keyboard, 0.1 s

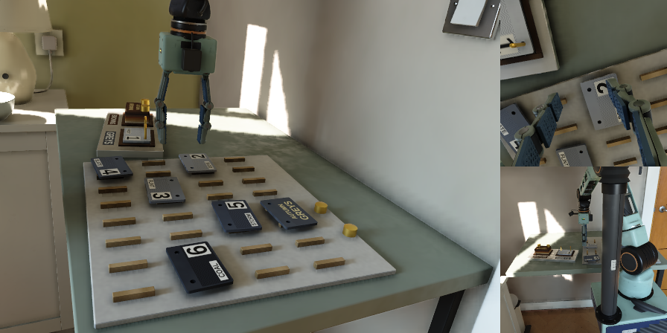R -106 251 774, -1 100 0, 95 1 32, 64. Base. Camera 319, 4 37 93, 99 -11 0

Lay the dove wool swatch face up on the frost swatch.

> d10 f3 s7
